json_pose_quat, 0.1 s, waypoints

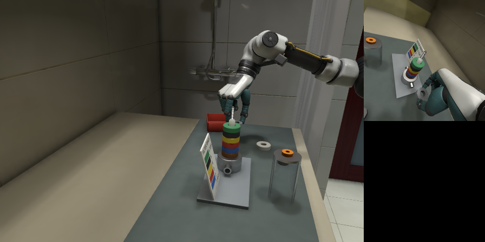R 544 -379 122, -7 11 -99, 86 51 0, 16, tips 15 26 124, 16 68 125, 7 45 63, -10 42 56, -22 42 51. Base. Camera 718 346 410, -2 -93 -37, -100 2 -1
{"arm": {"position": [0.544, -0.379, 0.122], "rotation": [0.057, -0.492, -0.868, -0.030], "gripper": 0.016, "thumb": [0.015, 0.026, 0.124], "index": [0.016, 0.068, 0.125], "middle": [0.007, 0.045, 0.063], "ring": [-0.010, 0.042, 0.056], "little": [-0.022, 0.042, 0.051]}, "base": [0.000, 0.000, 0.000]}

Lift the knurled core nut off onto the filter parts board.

{"arm": {"position": [0.536, -0.402, 0.056], "rotation": [0.051, -0.536, -0.842, -0.031], "gripper": 0.000, "thumb": [0.016, 0.036, 0.122], "index": [0.017, 0.059, 0.123], "middle": [0.007, 0.044, 0.063], "little": [-0.021, 0.041, 0.052]}, "base": [0.000, 0.000, 0.001]}
